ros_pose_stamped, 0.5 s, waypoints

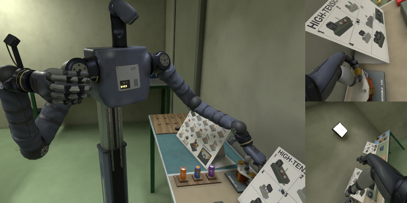R 423 -314 602, 32 95 -4, 95 -32 -1, 96, tips 15 -12 123, 21 106 124, 4 106 125, -13 107 122, -28 104 102. L 594 370 83, 0 0 -100, -100 -5 0, 22, tips 17 -27 125, 24 -64 125, 6 -64 124, -10 -41 57, -22 -40 52. Base. Camera 939 -495 711, -75 58 -32, 62 79 0
right_pose: {position: {x: 0.4227, y: -0.3144, z: 0.6022}, orientation: {x: -0.588, y: -0.416, z: -0.561, w: 0.408}}
right_gripper: {position: 0.0960}
right_thumb: {thumb_x: 0.0149, thumb_y: -0.0120, thumb_z: 0.1231}
right_index: {index_x: 0.0211, index_y: 0.1056, index_z: 0.1242}
right_middle: {middle_x: 0.0039, middle_y: 0.1063, middle_z: 0.1253}
right_ring: {ring_x: -0.0125, ring_y: 0.1067, ring_z: 0.1216}
right_little: {little_x: -0.0281, little_y: 0.1044, little_z: 0.1022}
left_pose: {position: {x: 0.5939, y: 0.3705, z: 0.0826}, orientation: {x: 0.726, y: -0.688, z: -0.002, w: 0.001}}
left_gripper: {position: 0.0221}
left_thumb: {thumb_x: 0.0166, thumb_y: -0.0271, thumb_z: 0.1246}
left_index: {index_x: 0.0238, index_y: -0.0640, index_z: 0.1252}
left_middle: {middle_x: 0.0063, middle_y: -0.0643, middle_z: 0.1242}
left_ring: {ring_x: -0.0096, ring_y: -0.0408, ring_z: 0.0573}
left_little: {little_x: -0.0218, little_y: -0.0405, little_z: 0.0523}
base: {forward: 0.0000, left: 0.0000, turn_left: 0.000}

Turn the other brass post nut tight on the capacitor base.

right_pose: {position: {x: 0.4232, y: -0.3152, z: 0.6018}, orientation: {x: -0.588, y: -0.415, z: -0.561, w: 0.408}}
left_pose: {position: {x: 0.5950, y: 0.3711, z: 0.0829}, orientation: {x: 0.952, y: -0.307, z: 0.000, w: 0.000}}
left_gripper: {position: 0.0279}
left_thumb: {thumb_x: 0.0156, thumb_y: -0.0241, thumb_z: 0.1246}
left_index: {index_x: 0.0237, index_y: -0.0666, index_z: 0.1251}
left_middle: {middle_x: 0.0063, middle_y: -0.0678, middle_z: 0.1242}
left_ring: {ring_x: -0.0097, ring_y: -0.0409, ring_z: 0.0575}
left_little: {little_x: -0.0213, little_y: -0.0407, little_z: 0.0522}
base: {forward: -0.0001, left: 0.0000, turn_left: 0.000}
